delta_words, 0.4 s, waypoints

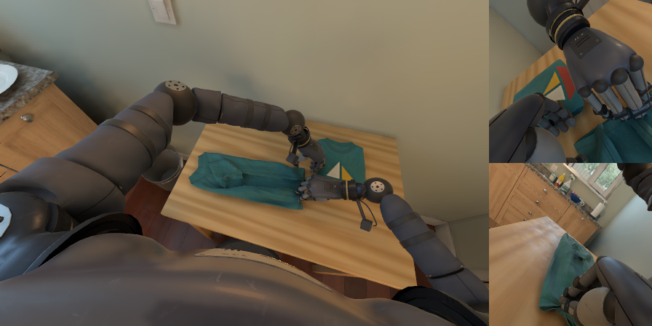R 200 624 211, -40 91 9, -89 -41 20, 0, tips 15 44 124, 22 50 125, 4 51 127, -12 47 122, -28 49 109. L 223 596 318, -5 100 1, -97 -5 22, 41, tips 15 -19 124, 21 -74 125, 4 -75 125, -12 -74 121, -27 -77 109. Camera 1430, 0 87 49, 100 0 0

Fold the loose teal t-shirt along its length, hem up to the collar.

Rt506539476i496476488m502485491r500501500l500501500 L right 2 down 24 near 3 tipaway 0 close 1t500500500i500500500m500500500r500500500l500500500
